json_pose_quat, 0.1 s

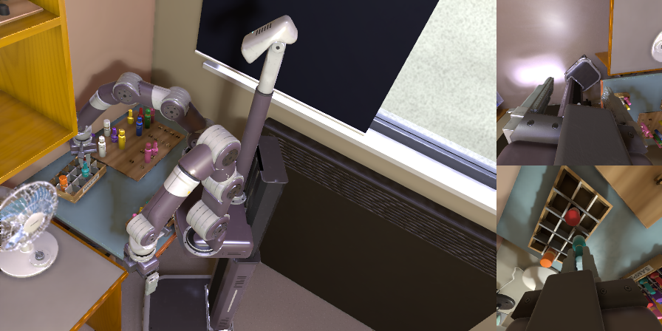R 504 -303 141, 0 -1 -100, -96 -28 0, 15. L 251 332 355, 1 0 -100, 59 -81 0, 94. Base. Camera 247 931 1426, -24 -69 -69, -97 12 21
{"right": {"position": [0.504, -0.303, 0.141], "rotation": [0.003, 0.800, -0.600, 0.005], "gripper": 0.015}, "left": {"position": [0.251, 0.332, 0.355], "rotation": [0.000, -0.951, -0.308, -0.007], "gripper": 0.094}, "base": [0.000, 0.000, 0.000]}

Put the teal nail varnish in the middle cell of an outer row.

{"right": {"position": [0.504, -0.303, 0.137], "rotation": [0.003, 0.800, -0.600, 0.004], "gripper": 0.009}, "left": {"position": [0.252, 0.332, 0.355]}}
